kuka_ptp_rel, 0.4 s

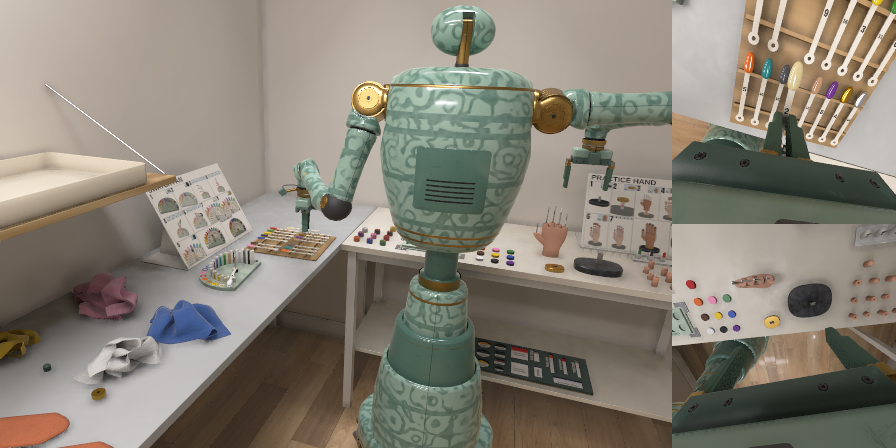R joints 13 95 -23 121 115 -91 57, 319 -439 292, 0 0 -100, 0 -100 0, 110. L joints -15 11 41 112 66 -128 104, 202 486 85, 1 2 -100, 100 2 1, 7. Torso joints 446. Base. Camera -1342 18 654, 92 21 -32, 23 -97 2

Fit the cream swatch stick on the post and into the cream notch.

R: PTP_REL {A1 -0.01, A2 -0.08, A3 0.05, A4 -0.07, A5 0.02, A6 -0.10, A7 -0.01}
L: PTP_REL {A1 -5.54, A2 -2.15, A3 17.46, A4 1.60, A5 7.87, A6 -3.63, A7 13.82}
L: GRIP(5.6)
